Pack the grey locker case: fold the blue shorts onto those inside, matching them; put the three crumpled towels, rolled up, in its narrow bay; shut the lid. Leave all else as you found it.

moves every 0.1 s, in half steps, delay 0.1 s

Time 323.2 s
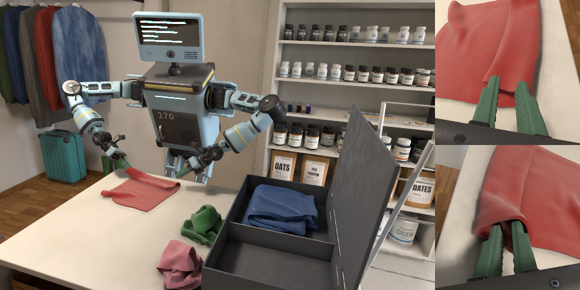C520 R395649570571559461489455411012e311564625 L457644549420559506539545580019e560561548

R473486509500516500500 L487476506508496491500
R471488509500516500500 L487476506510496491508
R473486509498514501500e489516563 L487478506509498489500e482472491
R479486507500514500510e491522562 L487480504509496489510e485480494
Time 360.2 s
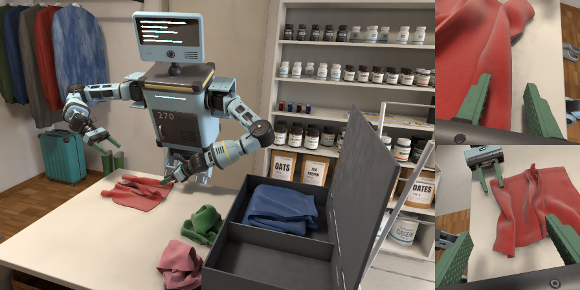C520 R380620563582550472467500405085e307572648 L439656556419554521525500597037e552588546

L500500500500500500497
hold
L500500500500500500497
hold
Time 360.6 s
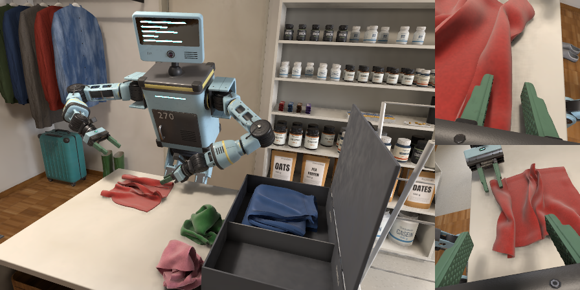C520 R380620563582550472467500405085e307572648 L439656556419554521525500597031e552588546

L500500500500500500497
hold
L500500500500500500514
L499496496
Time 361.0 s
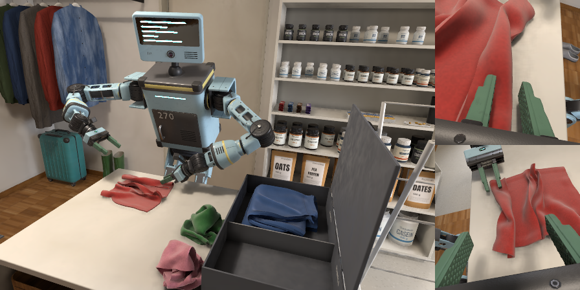C520 R380620563582550472467500405085e307572648 L439656556419555521525500597028e552588546

L499490492500502500525
L498490486
L496494482500500500518
L494498483
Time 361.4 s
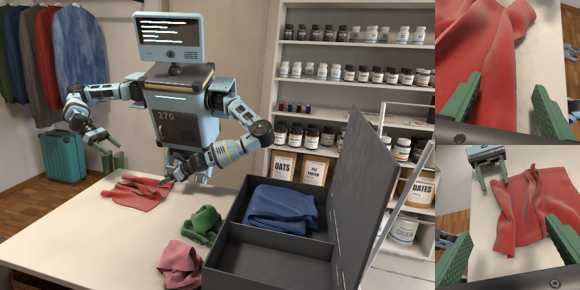C520 R380620563582550472467500405085e307572648 L438654554419554522526500597066e552589546

L496502482
L498508488
L498514494
L499512498
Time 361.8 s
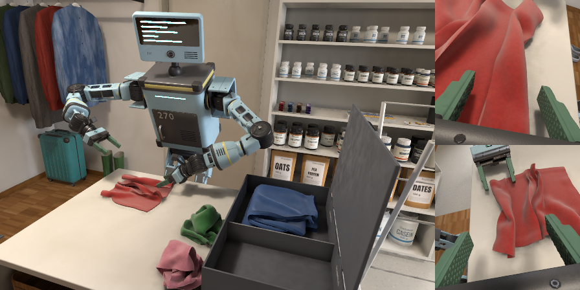C520 R380620563582550472467500405085e307572648 L438655551419554522526500597074e551590546

L500504500498500501503
hold
L500500500500500500500
hold
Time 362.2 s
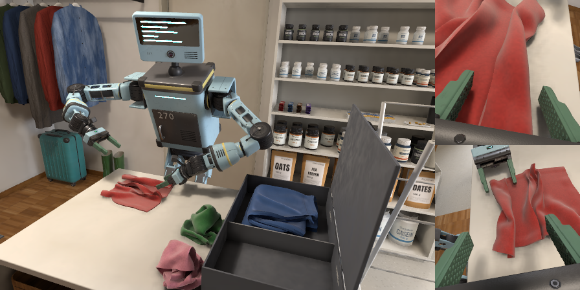C520 R380620563582550472467500405085e307572648 L438656551419554521526501597077e551591547

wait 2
L500502500
L499504498
L499506498
L500506500
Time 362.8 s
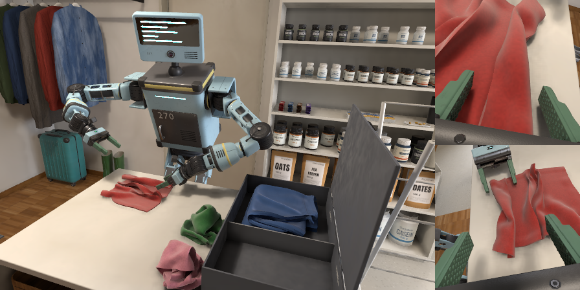C520 R380620563582550472467500405085e307572648 L437657551419554522526500597077e551592547

L500506500
L500506500
L500506500
L500506500
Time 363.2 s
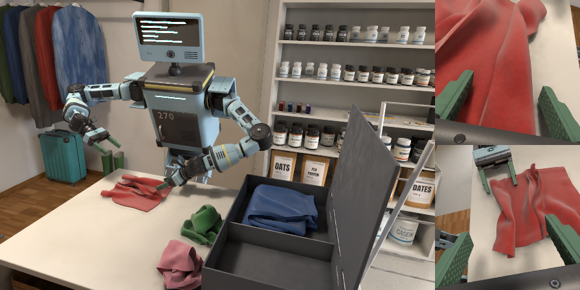C520 R380620563582550472467500405085e307572648 L437658551419554522526500597077e551593547

L500506500
L500500500
hold
hold
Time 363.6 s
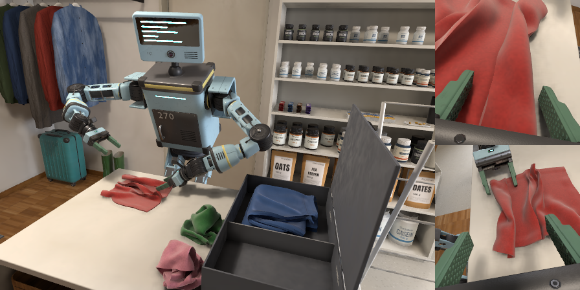C520 R380620563582550472467500405085e307572648 L437658551419554521526501597077e551593547

hold
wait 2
L501500502502500499495
L501498502502498499486
L502498506
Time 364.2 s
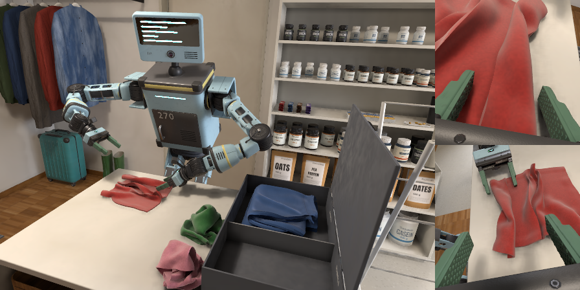C520 R380620563582550472467500405085e307572648 L437658551419554522526500597072e551593547

L502500508500500500493
L502500508
L501500508500500500494
L500498506
